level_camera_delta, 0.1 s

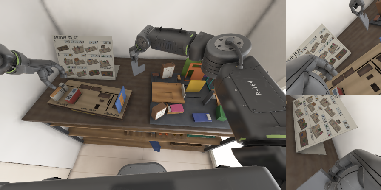R -47 375 553, 3 99 9, -63 -5 77, 0, tips 13 33 104, 20 45 105, 5 45 105, -9 36 47, -18 35 43. L -330 291 295, 0 100 -1, -12 -1 -99, 48, tips 12 -9 104, 20 -69 106, 5 -70 105, -8 -34 56, -18 -32 50. Base. Camera 584, 0 79 61, 100 0 0

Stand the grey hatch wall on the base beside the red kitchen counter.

R500499500500500500500t504531483i496483492m499486491r500500500l501499501 L499500499500500500501t500500500i499500500m500500500r500500500l500500499 B498494550
